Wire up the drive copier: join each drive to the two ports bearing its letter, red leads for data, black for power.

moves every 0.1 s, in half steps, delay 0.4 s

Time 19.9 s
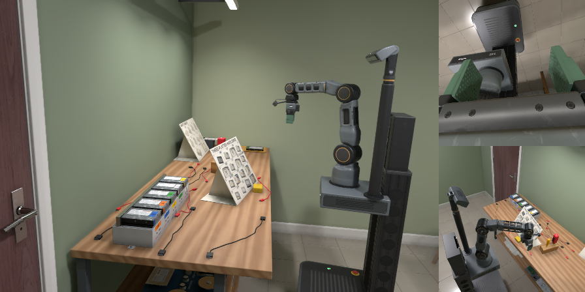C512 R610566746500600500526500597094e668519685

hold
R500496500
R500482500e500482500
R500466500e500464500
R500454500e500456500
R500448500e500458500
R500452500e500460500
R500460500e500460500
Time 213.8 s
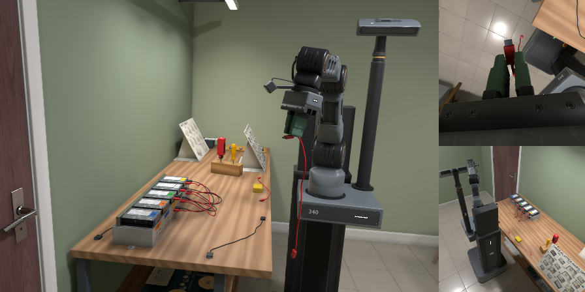C512 R555540463479597488451500587012e602502545

hold
hold
hold
hold
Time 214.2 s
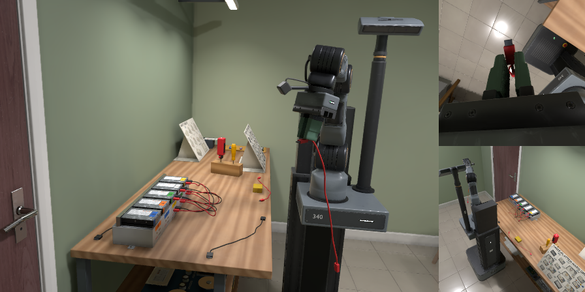C512 R558540455479597487448500585012e602502539

hold
hold
hold
hold
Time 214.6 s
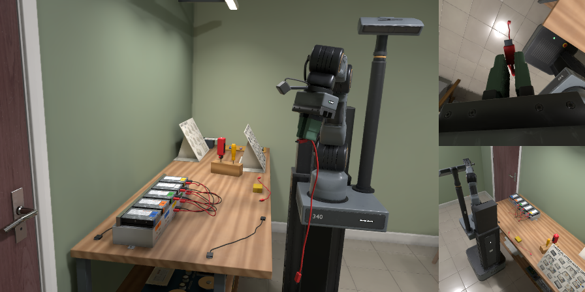C512 R558540456479597487448500585012e602502539

hold
B500500500
hold
hold
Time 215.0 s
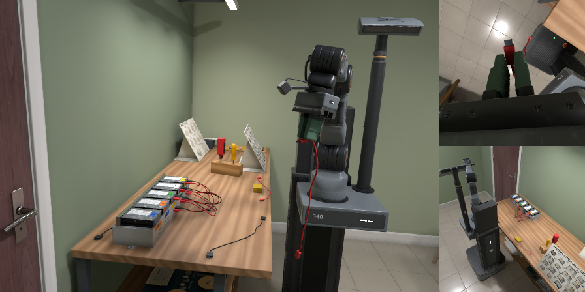C512 R558540456479597487447500585012e602502539

hold
hold
hold
hold
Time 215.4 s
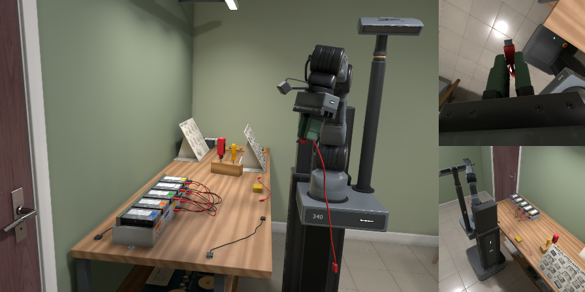C512 R558540456479597487447500585012e602502539

hold
hold
hold
hold
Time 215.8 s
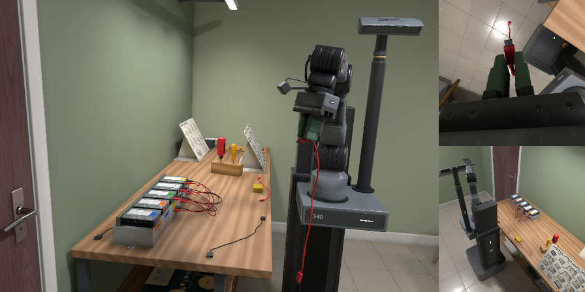C512 R558540456479597487447500585012e602502539

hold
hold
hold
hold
